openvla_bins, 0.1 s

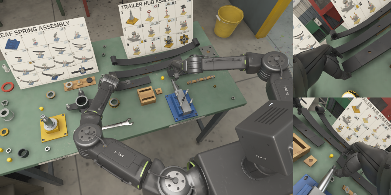R 135 -120 1081, -11 52 85, -42 -80 43, 34, tips 13 7 104, 13 71 105, 6 36 62, -8 34 55, -18 33 50. L -158 -68 1110, 11 44 89, 30 84 -45, 34, tips 13 -7 105, 13 -72 106, 5 -37 62, -8 -34 56, -18 -33 50. Base. Camera 988, 3 -48 -88

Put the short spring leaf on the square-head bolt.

111 129 135 127 130 132 107 128 128 128 128 128 128 128 128 128 128 128 128 128 128 128 128 128 128 128 128 128 109 128 128 128 128 128 128 128 128 128 128 128 128 128 128 128 128 128 128
